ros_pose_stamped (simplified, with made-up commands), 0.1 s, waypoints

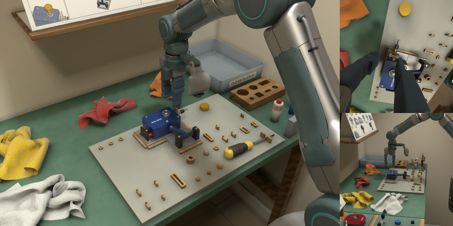R 622 -133 109, -3 0 -100, -99 12 3, 41. Base. Camera 13 436 695, 59 -53 -60, -66 -75 0
pose: {position: {x: 0.6222, y: -0.1333, z: 0.1091}, orientation: {x: 0.664, y: -0.747, z: -0.012, w: 0.011}}
gripper: {position: 0.0414}
base: {forward: 0.0000, left: 0.0000, turn_left: 0.000}

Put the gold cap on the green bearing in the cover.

pose: {position: {x: 0.6173, y: -0.1608, z: 0.0983}, orientation: {x: 0.665, y: -0.746, z: 0.002, w: 0.003}}
base: {forward: -0.0007, left: 0.0000, turn_left: 0.000}
